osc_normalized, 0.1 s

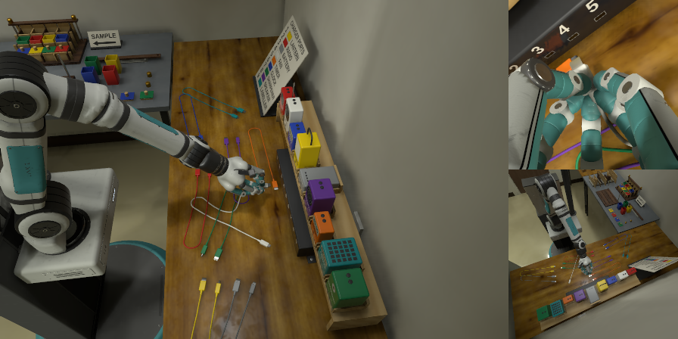R 608 104 54, 69 -1 -72, -72 -1 -69, 4, tips 0 -17 143, 14 -5 150, 6 4 145, -5 3 146, -13 -5 150. Base. Camera 514 -504 906, 8 62 -78, 99 -12 1

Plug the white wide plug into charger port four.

[0.043, 0.001, -0.029, 0.001, 0.020, 0.000, 0.98, 0.000, 0.000, 0.000, 0.000, 0.000, 0.000, 0.000, 0.000, 0.000, 0.000, 0.000, 0.000, 0.000, 0.000, 0.000, 0.000, 0.000, 0.000]
